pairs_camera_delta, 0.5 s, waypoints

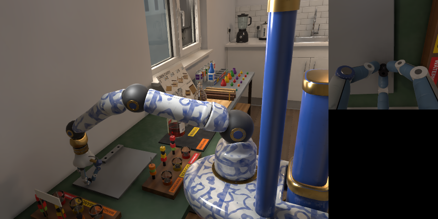R -330 308 1056, 9 91 40, -86 27 -43, 15, tips 0 -15 146, 13 8 146, -13 8 146. Base. Camera 707, -9 -92 -39

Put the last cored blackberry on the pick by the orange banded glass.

position x=+87 y=-58 z=-24 rotation rx=-0.2 ry=-0.3 rz=-0.5 grip=-14 thumb thumb_x=+0 thumb_y=+2 thumb_z=-1 index index_x=-4 index_y=-2 index_z=-2 middle middle_x=+4 middle_y=-2 middle_z=-2 | base forward=+0 left=+0 turn_left=+0.0
